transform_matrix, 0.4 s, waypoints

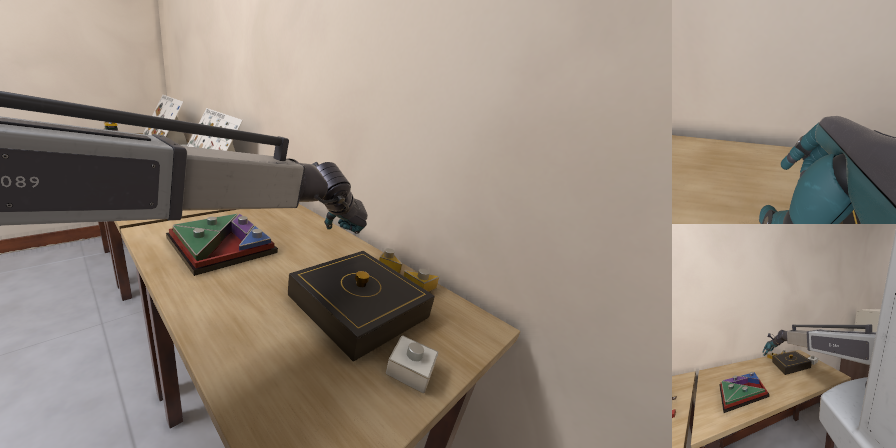R 794 280 107, 1 56 -83, 100 -2 0, 24, tips 15 18 121, 15 77 123, 7 36 87, -8 31 78, -18 32 70. Base. Camera 376 -388 448, 48 78 -40, 87 -48 11
matrix: 0.014 1.000 0.011 0.794 0.826 -0.017 0.564 0.280 0.564 0.001 -0.826 0.107; gripper: 0.024; thumb: 0.015 0.018 0.121; index: 0.015 0.077 0.123; middle: 0.007 0.036 0.087; ring: -0.008 0.031 0.078; little: -0.018 0.032 0.070
base: 0.000 0.000 0.000

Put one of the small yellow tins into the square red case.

matrix: 0.215 0.967 0.140 0.906 0.804 -0.257 0.537 0.170 0.555 -0.003 -0.832 0.089; gripper: 0.023; middle: 0.006 0.036 0.086; little: -0.018 0.033 0.070
